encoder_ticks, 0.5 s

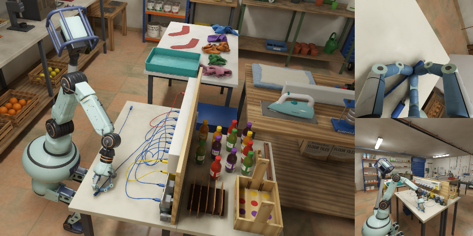R joints 32 6 109 -35 47 154, 350 -355 7, -12 -55 -83, -93 -23 28, 7, tips 0 -11 132, 10 6 130, -10 6 132. Torso joints 30. Base. Camera 792 -1214 1165, -9 79 -60, 98 17 8
2418,2117,3289,1652,2578,3797,7,0,-11,132,10,6,130,-10,6,132,30,0,0,2048

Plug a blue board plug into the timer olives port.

2424,2092,3262,1681,2619,3750,0,0,-7,130,8,5,131,-5,2,129,30,0,0,2048
